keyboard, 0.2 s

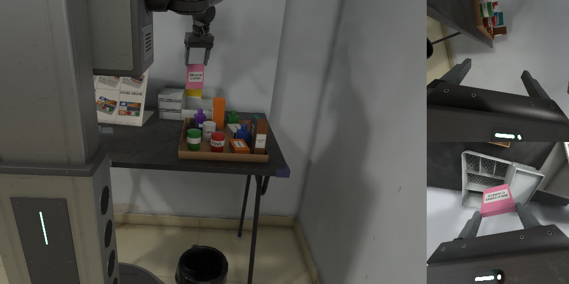R -60 227 1331, -11 97 23, -92 -1 -40, 76. L -263 368 748, 94 9 33, 19 -94 -29, 110. Base. Camera 1193, 2 41 91, 100 -6 0

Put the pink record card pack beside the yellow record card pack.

R> a2 f1 w35 e14 x3
